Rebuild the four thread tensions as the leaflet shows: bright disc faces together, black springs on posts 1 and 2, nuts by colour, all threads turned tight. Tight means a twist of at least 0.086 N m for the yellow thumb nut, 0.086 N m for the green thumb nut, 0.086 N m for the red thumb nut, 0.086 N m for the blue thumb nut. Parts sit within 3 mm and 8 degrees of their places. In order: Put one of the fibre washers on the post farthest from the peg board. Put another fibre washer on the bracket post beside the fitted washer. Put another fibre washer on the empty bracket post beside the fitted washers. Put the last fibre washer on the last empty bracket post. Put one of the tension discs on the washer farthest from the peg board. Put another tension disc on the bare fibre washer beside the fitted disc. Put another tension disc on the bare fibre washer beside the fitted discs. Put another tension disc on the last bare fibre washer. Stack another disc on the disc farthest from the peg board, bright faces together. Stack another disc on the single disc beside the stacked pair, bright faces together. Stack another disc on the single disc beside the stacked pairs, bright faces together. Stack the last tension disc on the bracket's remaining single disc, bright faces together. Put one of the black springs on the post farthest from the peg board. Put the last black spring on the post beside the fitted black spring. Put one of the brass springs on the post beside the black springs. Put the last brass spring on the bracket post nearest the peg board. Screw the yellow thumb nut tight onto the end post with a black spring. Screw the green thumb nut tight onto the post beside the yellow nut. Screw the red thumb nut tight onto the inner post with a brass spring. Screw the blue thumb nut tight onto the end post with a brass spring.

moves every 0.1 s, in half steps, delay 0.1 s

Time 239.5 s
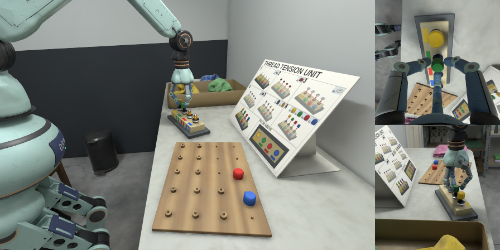C525 R493562442499600500600501499031t500476646i521512647m479511647e434444409

R500500500500382500500
R500500500500382500500
R500500500500382500500
R500500500500382500500
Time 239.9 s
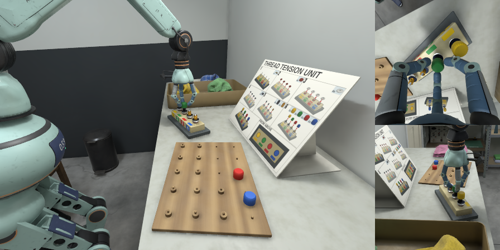C525 R493562442500600499564501577031t500476646i521512647m479511647e434444409

R500500500500382500500
R500500500500384500500
R500500500500384500500
R500500500500382500500
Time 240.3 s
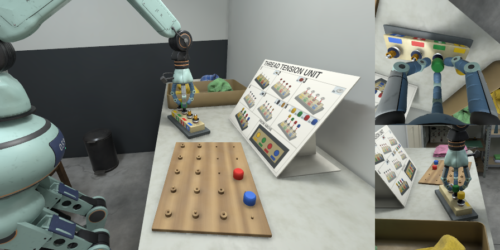C525 R493562442500600500470500596031t500476646i521512647m479511647e434444409

R500500500500382500500
R500500500500384500500
R500500500500382500500
R500500500500384500500
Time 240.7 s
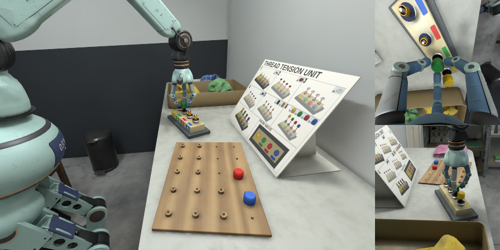C525 R493562442500600500411500546031t500476646i521512647m479511647e434444409

R500500500500392500500
R500500500500434500500
R500500500500476500500
hold
